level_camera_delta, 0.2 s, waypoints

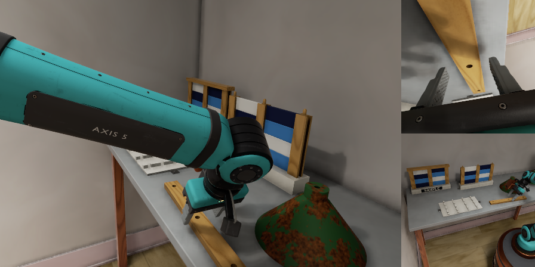R 18 335 494, -23 85 48, -90 0 -43, 64. Base. Camera 371, 1 30 95, 100 -5 0

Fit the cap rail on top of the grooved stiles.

R495518511500500500500 B500500500
